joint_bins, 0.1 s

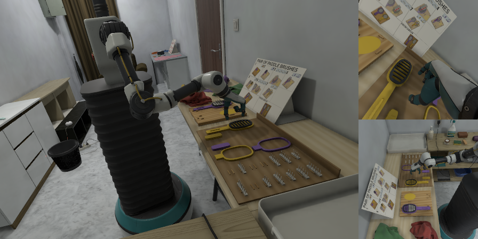R joints -3 37 106 25 -64 21, 443 -412 103, 0 1 -100, 99 -16 0, 43, tips 15 7 124, 15 86 125, 7 43 74, -9 40 65, -21 39 59. Torso joints 413. Base. Camera -71 -1140 525, 28 86 -42, 92 -36 -14

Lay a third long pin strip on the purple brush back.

118 140 127 120 128 162 115 128 128 128 128 128 128 128 128 128 128 128 128 128 128 128 128 128 128 128
